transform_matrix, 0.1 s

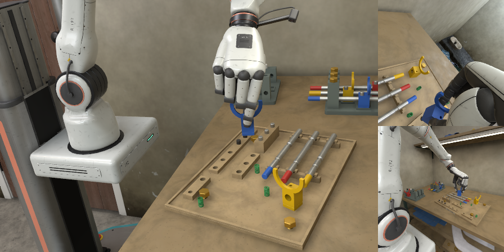R 556 -83 156, -13 -4 -99, 21 -98 1, 12, tips 22 42 176, 22 88 178, 9 64 89, -14 61 79, -31 60 72. Base. Camera 766 -903 541, -36 83 -42, 93 34 -13
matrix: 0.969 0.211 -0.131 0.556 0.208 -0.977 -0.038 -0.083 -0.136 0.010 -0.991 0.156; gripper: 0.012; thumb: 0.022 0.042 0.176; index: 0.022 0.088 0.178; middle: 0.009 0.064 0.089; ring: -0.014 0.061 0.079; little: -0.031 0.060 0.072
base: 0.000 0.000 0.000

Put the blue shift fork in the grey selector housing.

matrix: 0.923 0.365 -0.123 0.554 0.361 -0.931 -0.056 -0.053 -0.135 0.007 -0.991 0.159; gripper: 0.000; thumb: 0.024 0.061 0.171; index: 0.025 0.069 0.172; little: -0.030 0.060 0.072
